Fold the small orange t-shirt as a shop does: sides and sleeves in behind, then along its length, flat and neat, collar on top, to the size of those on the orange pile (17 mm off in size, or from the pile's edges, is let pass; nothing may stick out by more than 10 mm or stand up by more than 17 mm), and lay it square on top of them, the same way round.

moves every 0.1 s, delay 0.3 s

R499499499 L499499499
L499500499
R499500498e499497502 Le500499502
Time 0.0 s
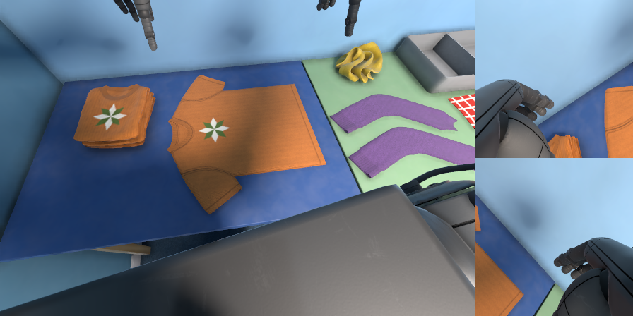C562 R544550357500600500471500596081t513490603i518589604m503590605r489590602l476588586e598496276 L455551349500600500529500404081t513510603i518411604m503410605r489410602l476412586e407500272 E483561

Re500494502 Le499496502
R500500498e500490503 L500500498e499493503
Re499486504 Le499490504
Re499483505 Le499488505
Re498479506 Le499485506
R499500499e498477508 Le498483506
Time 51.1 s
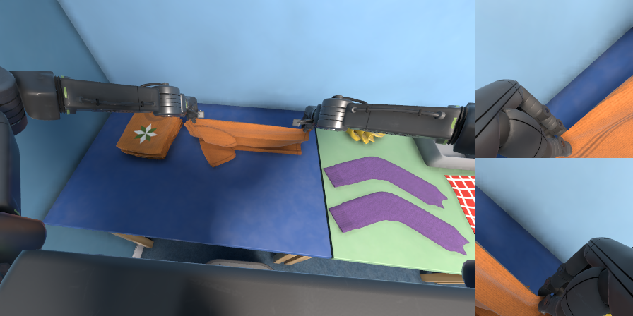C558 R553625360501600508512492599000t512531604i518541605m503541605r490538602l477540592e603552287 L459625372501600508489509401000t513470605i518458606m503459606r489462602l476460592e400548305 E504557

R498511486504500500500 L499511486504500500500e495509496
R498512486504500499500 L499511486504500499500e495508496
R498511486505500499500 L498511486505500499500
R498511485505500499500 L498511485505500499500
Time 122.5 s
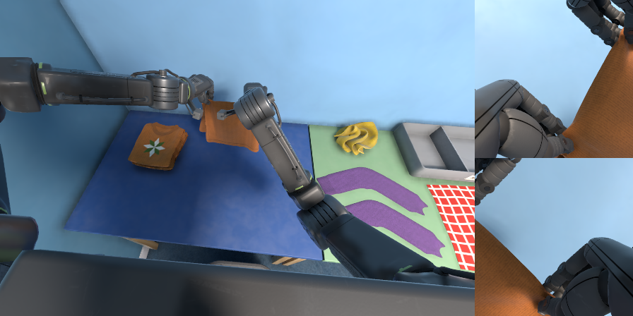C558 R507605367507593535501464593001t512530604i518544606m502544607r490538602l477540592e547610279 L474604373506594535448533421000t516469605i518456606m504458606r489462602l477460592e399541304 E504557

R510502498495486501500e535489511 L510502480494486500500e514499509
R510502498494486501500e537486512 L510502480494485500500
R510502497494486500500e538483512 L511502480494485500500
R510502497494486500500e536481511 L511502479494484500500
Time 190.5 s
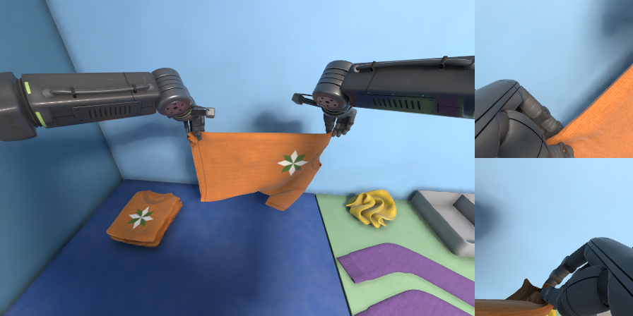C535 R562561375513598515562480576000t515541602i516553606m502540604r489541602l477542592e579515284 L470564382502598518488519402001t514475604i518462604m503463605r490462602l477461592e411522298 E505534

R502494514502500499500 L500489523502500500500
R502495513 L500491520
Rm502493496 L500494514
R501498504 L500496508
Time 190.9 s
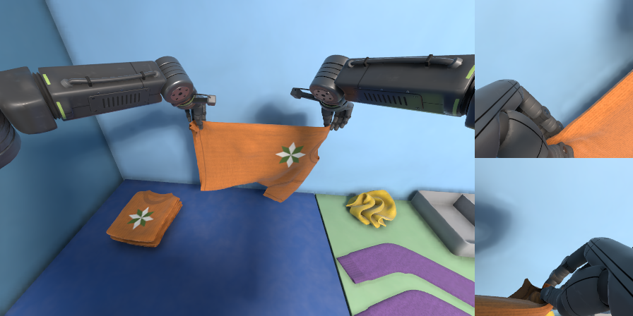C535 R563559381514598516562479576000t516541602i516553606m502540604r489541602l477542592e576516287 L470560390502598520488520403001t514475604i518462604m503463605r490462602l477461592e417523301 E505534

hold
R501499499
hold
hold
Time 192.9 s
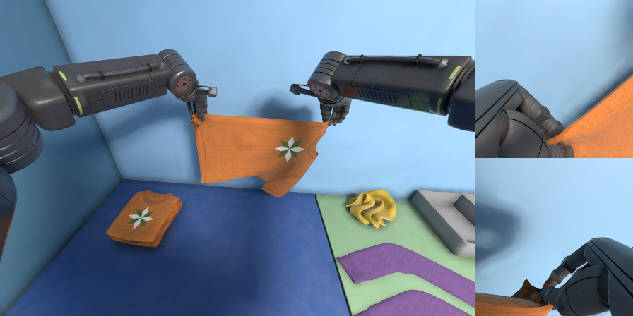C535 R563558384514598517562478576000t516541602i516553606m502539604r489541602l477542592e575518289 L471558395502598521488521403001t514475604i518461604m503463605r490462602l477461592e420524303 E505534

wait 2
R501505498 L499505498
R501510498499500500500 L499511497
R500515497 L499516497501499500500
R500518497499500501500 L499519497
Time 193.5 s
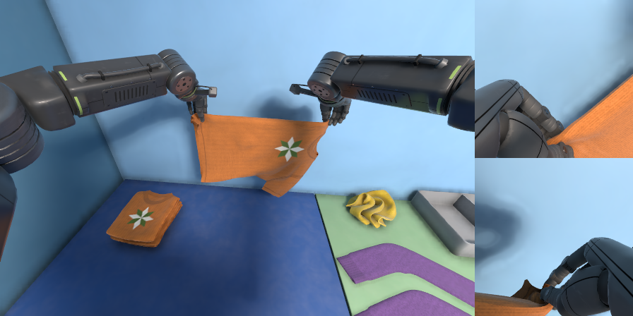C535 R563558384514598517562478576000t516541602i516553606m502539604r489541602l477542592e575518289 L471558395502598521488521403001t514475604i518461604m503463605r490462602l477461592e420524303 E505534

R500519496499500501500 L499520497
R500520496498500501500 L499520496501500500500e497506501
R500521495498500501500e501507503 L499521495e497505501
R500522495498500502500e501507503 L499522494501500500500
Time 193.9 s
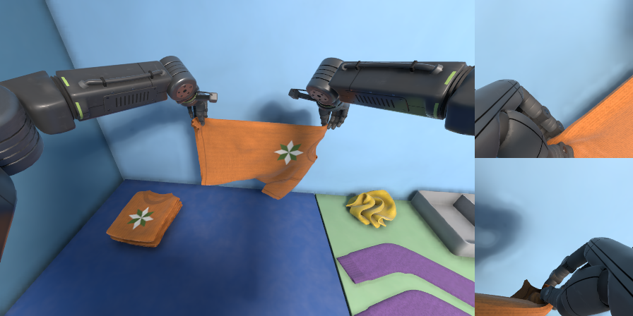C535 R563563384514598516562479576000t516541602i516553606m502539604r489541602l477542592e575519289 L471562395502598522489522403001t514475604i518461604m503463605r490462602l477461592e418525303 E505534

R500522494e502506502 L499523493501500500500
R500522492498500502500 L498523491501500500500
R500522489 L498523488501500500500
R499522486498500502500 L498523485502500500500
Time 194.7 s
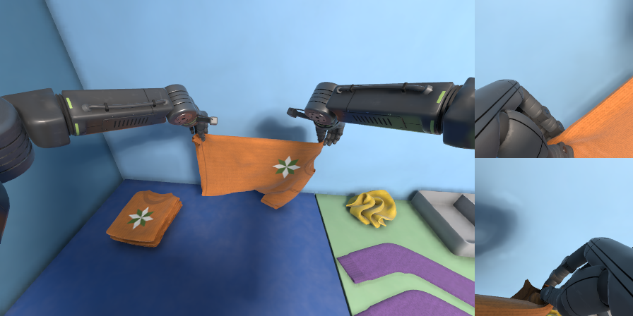C535 R562576381511599513562483577000t516541602i516553606m502539604r489541602l477542592e579522289 L470575391503597525489525404001t514475604i518461604m503463605r490462602l477461592e414528302 E505534

R498523474e509501496 L497524474e486506495
R498523474497501502500 L497524473501500499500e486507495
R498524474497501502500 L497525473501500499500e486508495
R498524474497501502500 L497525473502500500500e487510496
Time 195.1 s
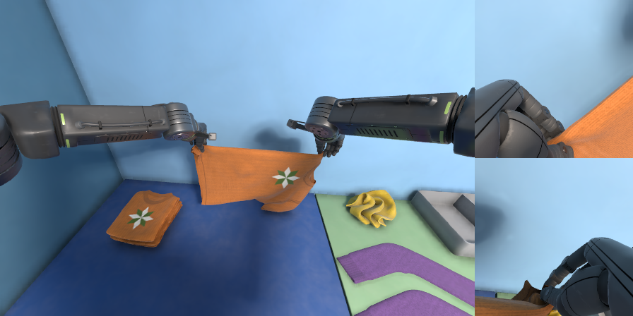C535 R561582374509599511563486576000t516541602i516553606m502539604r489541602l477542592e582523288 L469582385503597526489526404001t514475604i518461604m503463605r490462602l477461592e409530301 E505534

R498525474497501502500 L497526474
R499525475497500502500 L497526474501500500500
R499525475497500503500 L497526474501500500500
R499525474496500503500 L497526473
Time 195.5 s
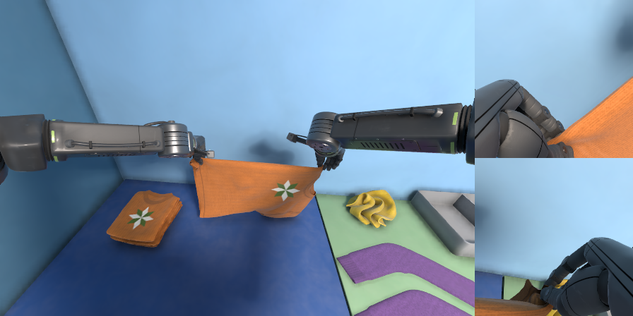C535 R560590367507599508564489576000t516541602i516553606m502539604r489541602l477542592e585523287 L468589378503596528489528405001t514475604i518461604m503463605r490462602l477461592e405533300 E505534

R498524473496501503500 L497526473501500500500
R498525473496501503500 L497525472501500499500
R498525473497501503500e507506498 L497526472502500499500e490514497
R498525473497500503500 L497525472
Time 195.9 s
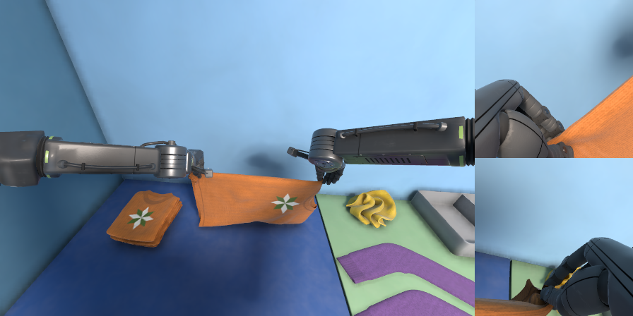C535 R560597360504600505564493577000t516541602i516553606m502539604r489541602l477542592e588525285 L467597371503596529489529405001t514475604i518461604m503463605r490462602l477461592e401537299 E505534

R499525473497500503500 L497526472
R498525472496500503500 L497525472501500500500
R498525472496500503500 L497526472501500500500
R498525472496501503500 L497525472
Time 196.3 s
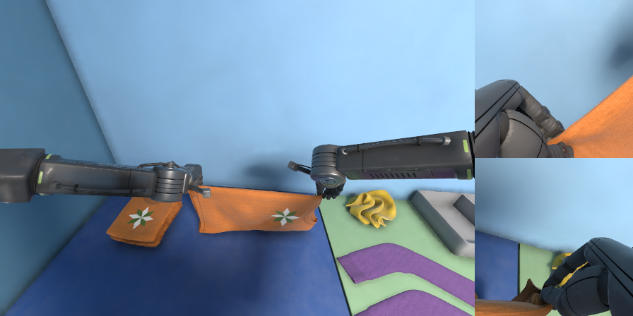C535 R559605353502600502565498576000t516541602i516553606m502539604r489541602l477542592e591527285 L467605363504595531489531406001t514475604i518461604m503463605r490462602l477461592e398541298 E505534

R498525473496501503500 L497526471501500500500e490526496
R498524473496501503500m502493496e512519499 L497525472502500500500
R498524473496500503500e513520498 L497525472
R499524473496500503500 L497525472
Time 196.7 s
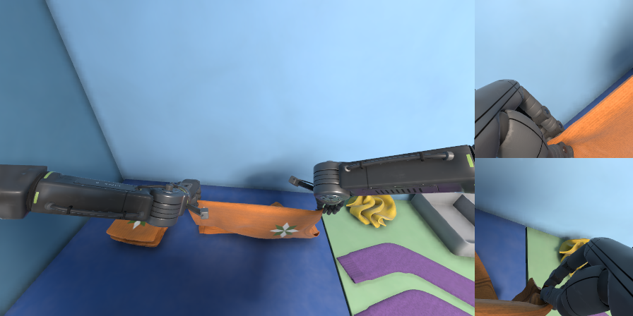C535 R558613345498600498565502576000t516541602i516553606m502539604r489541602l477542592e593530284 L466613355503595532489532406001t514475604i518461604m503463605r490462602l477461592e396547297 E505534

R499524474497500503500m501492495 L497524473501500499500
R499524474497501503500 L497524474502500499500
R498524475497501503500 L497523475
R498523475497501503500 L497523475502500500500
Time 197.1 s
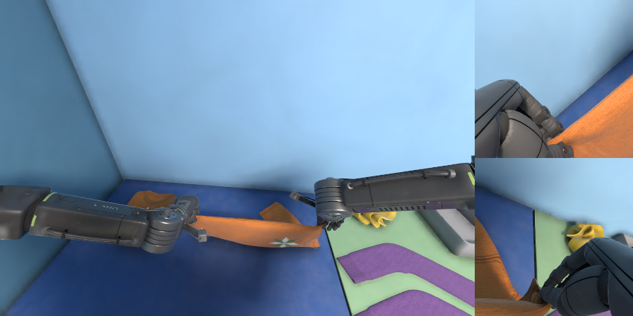C535 R557620337495600494565507576000t517541602i516553606m504540604r489541602l477542592e597535284 L465620347503594533489533406001t514475604i518461604m503462605r490462602l477461592e393554296 E505534

R498523476496501503500 L497523475502500500500e495527493
R498522476 L498522476502500500500e492530490
R498522477497500503500 L497522476e491532487
R498522477497500503500 L497521477502500500500
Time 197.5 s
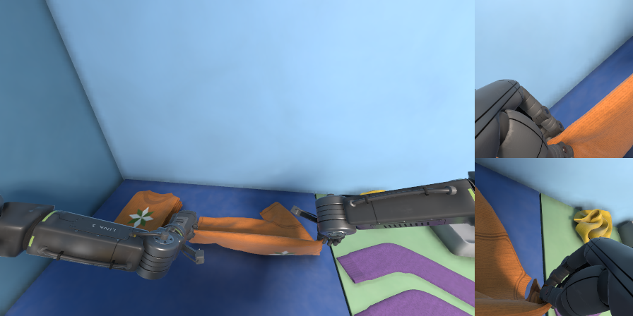C535 R556627330493599491565511575000t517541602i516553606m504540604r489541602l477542592e598539283 L464628340504594535489535407001t514475604i518461604m503462605r490462602l477461592e392561295 E505534

R498521478497500503500 L497521478e495526489
R498520478497501502500 L498520479502500499500e496526488
R499519479497501502500e507520497 L498519480e495526486
R499519480497501502500e508521496 L498519480e495526484
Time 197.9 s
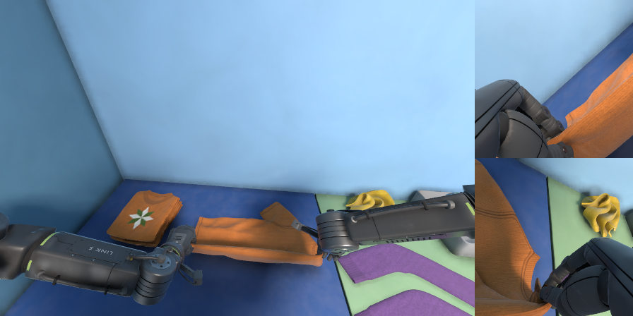C535 R555634324490599488565516574000t517541602i516553606m504540604r489541602l477542592e600543284 L463634333504593537489537408001t514475604i518461604m503462605r490462602l477461592e390570291 E505534

R499518481e507519496 L498518481501500500500e495525484
R499517482498500502500 L498517481e495523484
R499516483498500502500 L497517483e497520486
R499516484498500502500 L497516484e497518486
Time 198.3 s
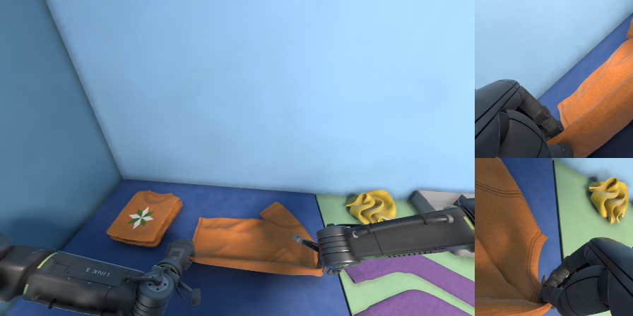C535 R555640318488598485566519573000t517541602i516553606m504540604r489541602l477542592e601549283 L462641327505592538489538408001t514475604i518461604m503462605r490462602l477461592e389578287 E505534

R499515485 L498515485e498516488
R499514485498500501500 L498514485e498515488
R499512486 L498513486e498513489
R499511487499500501500e504513497 L498511488e498511490
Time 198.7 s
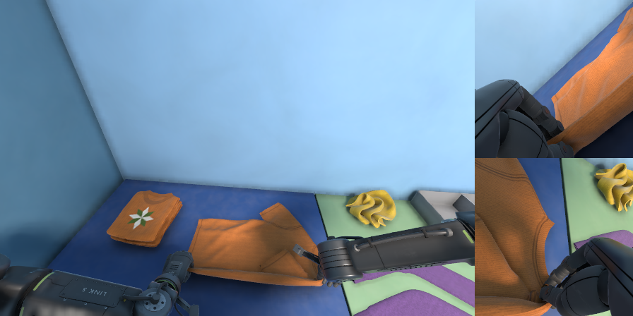C535 R554645313486598484565522573000t517541602i516553606m504540604r489541602l477542592e602553283 L462646323504592538489539408001t514475604i518461604m503462605r490462602l477461592e388584283 E505534

R499508491 L499508491
R500504495500500501500
hold
hold
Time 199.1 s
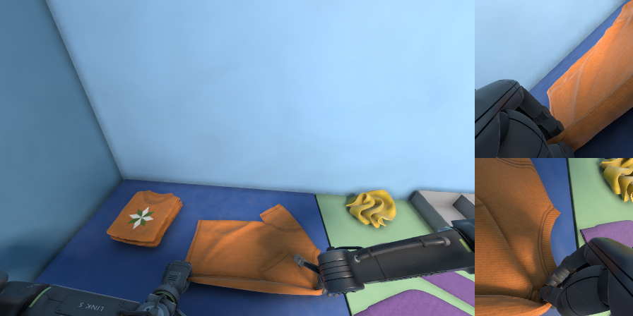C535 R554649309485597482565523572000t517541602i516553606m504540604r489541602l477542592e603556282 L461650319504592538489539408001t514475604i518461604m503462605r490462602l477461592e387587280 E505534

R500500499
hold
E500503
E500519
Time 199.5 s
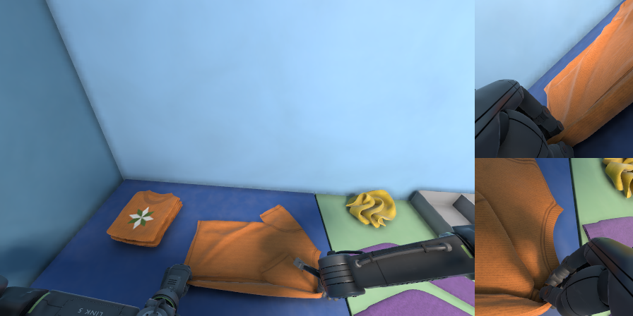C535 R553650308484597482565524572000t517541602i516553606m504540604r489541602l477542592e603557282 L461651318504592538489539408001t514475604i518461604m503462605r490462602l477461592e387588279 E505534

E500545
E500570
E500578
E500561
hold
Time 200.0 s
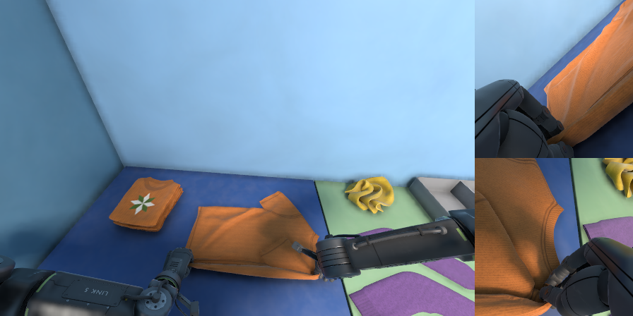C542 R553647310484597482565524572000t517541602i516553606m504540604r489541602l477542592e603554283 L461648319504592538490539408001t514475604i518461604m503462605r490462602l477461592e387585280 E505542

hold
hold
hold
hold
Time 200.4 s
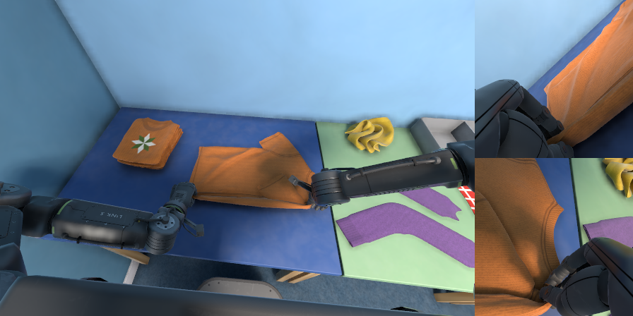C554 R553643313484597482565524573000t517541602i516553606m504540604r489541602l477542592e603550287 L461644322504592538490539408001t514475604i518461604m503462605r490462602l477461592e387581283 E505554

hold
R501499498
Rt500523485i501481492m500497497r500503501l499503500 L499499498t503469486i498515492m501505496r499496501l499496501e498503495
R500499498t497500498i501495498m500510501r500510501l498512501 Lt500488496i500494501m500489501r498484502l497486502e497504493
R500499498t495477502i501509499m500522502r500523500l498521501 L499499497t499507501i500481502m499479501r499477501l499476501
R500499498t494471502i499513499m500526502r500518500l500520500 Lt499514501i500475501m499478501r500479499l501477499e498505492
R500499498t495471501i500515500m500521500r501511499l501512499 L500499498t499519501i500478499m499484499r501487499
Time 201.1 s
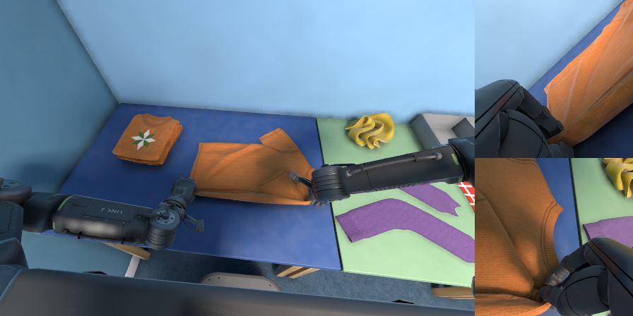C555 R553643313484597482565524573000t518541602i518553606m503540603r489544603l476546592e603550287 L461643322504592538490539408002t514473604i518459605m505459605r489456603l475456593e387581282 E505554

R500499498t498487500i500507500m500509499r500507499l502507499 L500499497t499510500i500489499m500490499r501493499l502493499e498505492
R500499498t500497500m500502500 Le498504493
R500499498 Lm500498500
R500498497 L500499497i500501500
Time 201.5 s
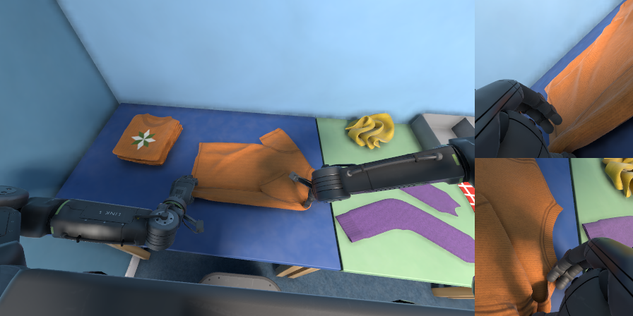C555 R553643313484597482565524573043t512512604i518566605m503567605r490563602l476566592e603550287 L461643321504592538490539408038t513486604i518434605m503436605r489435603l476433592e386583280 E505554

R501495497500499500500 L499496496t500503500
R502491496 L499492494499500500500t500503501e496500494
R502486495501498499500 L499488492498500500500t500501501e494499492
R502483495502497499500 L499485491t500499500e493498491
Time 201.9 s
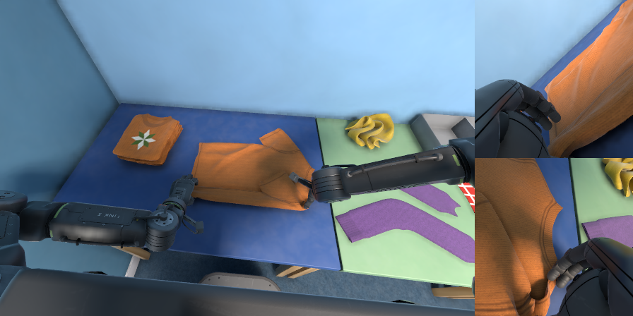C555 R553643312484597482564524573041t513513604i518566605m503566605r489566602l477568592e603550286 L460643321504592538490538408040t512487604i518434605m504434605r489434602l477432592e386584279 E505554

R502481496502496498500 L499482493497500500500
R501480497502496498500 L499480495497500500500
R501479499503495497500 L499479497496500501500
R500478501503494497500 L499479500495500501500
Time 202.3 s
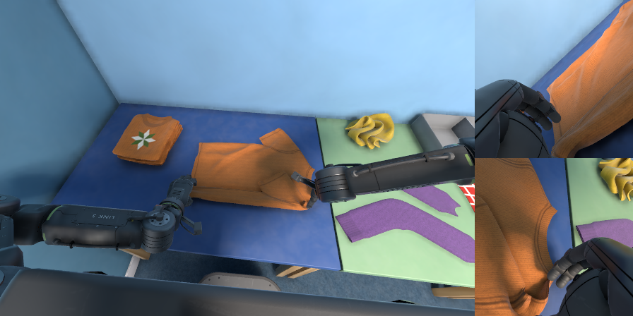C555 R554638311486597483563522575041t513513604i518566605m503566605r489566602l477568592e605547284 L460639319504593536490537407041t512488605i518434605m504434605r489434602l477432592e384583276 E505554

R499478503504492497500 L499478502495500501500
R499479504504492498500 L500478503495500501500
R498481505504491498500 L500479505495500501500
R498482507504491498500e499488498 L500480506495500500500
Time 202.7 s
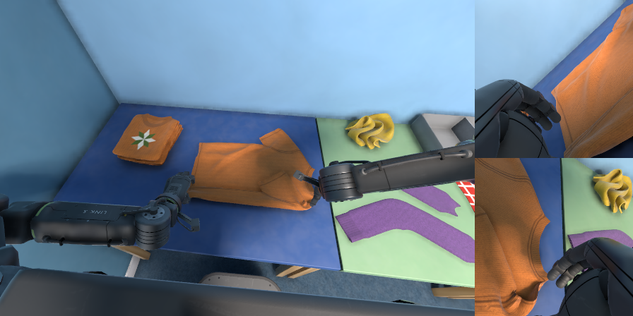C555 R554632311490598485559518579041t513513604i518566605m503566605r489566602l477568592e606543283 L460633318503595532490532406041t512487604i518434605m504434605r489434602l477432592e382580276 E505554

R498484507503491498500 L500482508496500500500
R498486507503492498500 L501485507496501500500
R498491504 L501489505
hold
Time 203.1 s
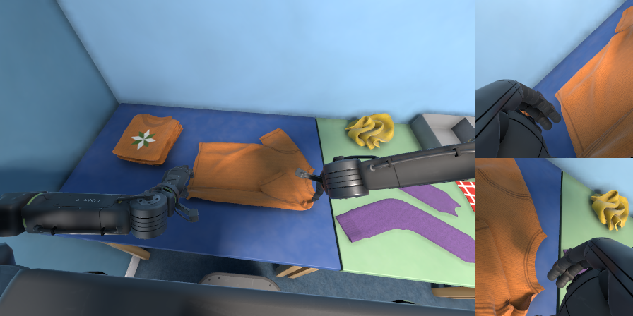C555 R554626314493599488551514585041t513513604i518566605m503566605r489566602l477568592e607540282 L460627320503596527490527404041t512487604i518434605m504434605r489434602l477432592e381576278 E505554

hold
R500499500
hold
hold
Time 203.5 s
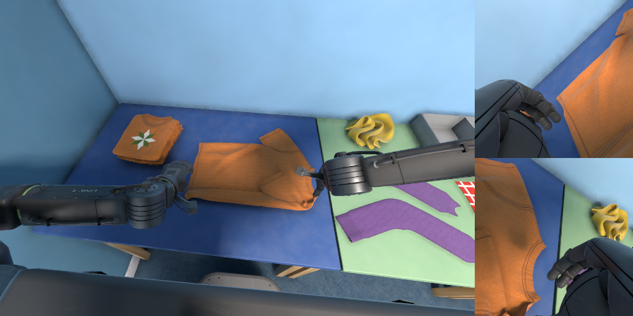C555 R553624315495599490548512587041t513513604i518566605m503566605r489566602l477568592e607538281 L460624321503597524489524404041t512487604i518434605m504434605r489434602l477432592e381575279 E505554

hold
Rt513507501i500509500m500503501r500501500
Rt534523495i502525497m500517502r500510501l499503499
Rt544541482i504544485m500537498r498530497l496511497
Rt531554468i504540480m500551485r497545487l492526489
Rt501555462i503525484m501539484r497539483l492527485
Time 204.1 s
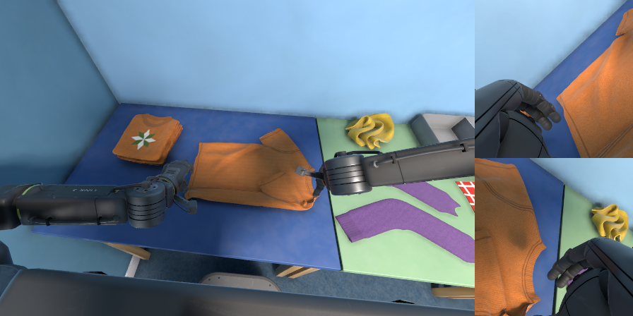C555 R553624315495599490548512587041t520516605i518571605m503568606r489567602l477568592e607538281 L460624321503597524489525404041t512487604i518434605m504434605r489434602l477432592e381575279 E505554

Rt488537474m501521487r498521487l494520486
Rt490516488i501507493m500509492r499508493
Rt493505497i500504495m500507493r499506495l498506494
R500499499500499500500t496502499m500505495l499504496
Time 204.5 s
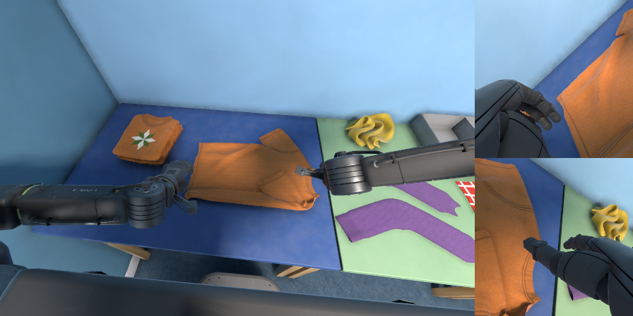C555 R553624315495599490548512587029t557577570i522615587m504621594r486613590l469594580e607538281 L460624321503597524489524404041t512487604i518434605m504434605r489434602l477432592e381575279 E505554

R502499499500495500500r500503497 L504500500499500500500
R504499500500491500500r500501498 L508500501498500500500e507501511
R506500500500487500500e512503485 L513499502497501500500e511494521
R507500500501484500500e516508480 L515499502496501500500e514484530
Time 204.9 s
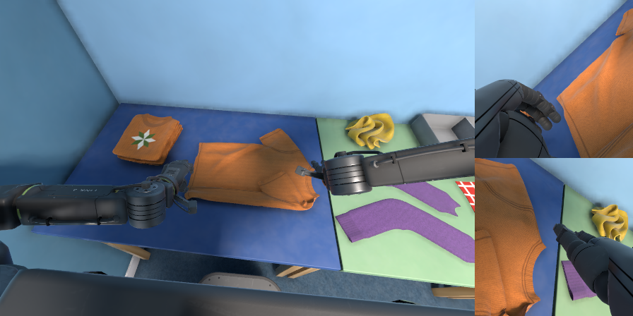C555 R553624315495599490547512587025t547587563i522620581m504629586r485621583l466603572e607538281 L460624321503597524489524404041t512487604i518434605m504434605r489434602l477432592e381575279 E505554

R509501500501482500500e519512475 L518499502496502500500e519472539
R509501500501480500500e521515472 L517499502496501501500e525463545
R510501500501479500500e520516470 L517499503496501502500e524466541
R510501500502477500500e519516468 L517499504495501502500e524473534
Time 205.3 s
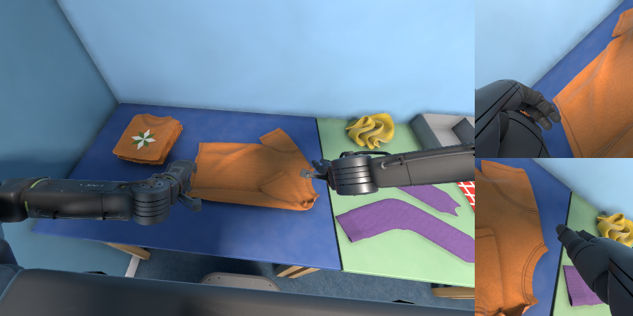C555 R555624315496599489535512593025t546587563i522620581m504629586r485622581l466603572e611540276 L464624322503598521488521403041t512487604i518434605m504434605r489434602l477432592e385572286 E505554

R511502500502477500500e518515468 L518500504495501502500e523484527
R510502500503476500500e516514468 L520500503495502501500e524489523
R510503501503476500500e515513469 L522500503495502501500
R510503501503475500500e512513471 L523500503494502501500
